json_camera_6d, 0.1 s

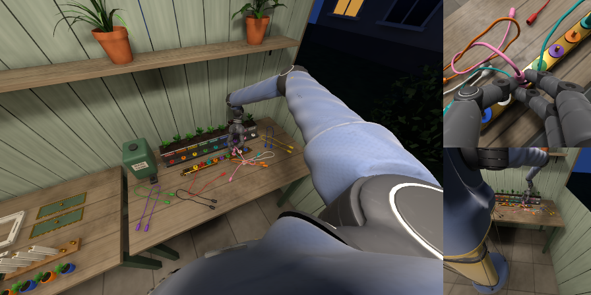R 100 3 1081, -6 97 24, -93 -14 34, 0, tips 0 -9 175, 15 19 180, -15 1 173. Base. Camera 1735, 0 -66 -75
{"arm": {"position": [0.100, 0.003, 1.081], "rotation": [-0.368, 0.200, -0.908, -0.928, -0.141, 0.345], "gripper": 0.000, "thumb": [0.000, -0.009, 0.175], "index": [0.015, 0.019, 0.180], "middle": [-0.015, 0.001, 0.173]}, "base": [0.000, 0.000, 0.000]}

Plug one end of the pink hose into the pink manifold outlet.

{"arm": {"position": [0.100, 0.005, 1.083], "rotation": [-0.326, 0.194, -0.925, -0.943, -0.129, 0.306], "gripper": 0.000, "thumb": [0.000, 0.004, 0.168], "index": [0.015, -0.003, 0.171], "middle": [-0.015, 0.000, 0.173]}, "base": [0.000, 0.000, -0.001]}
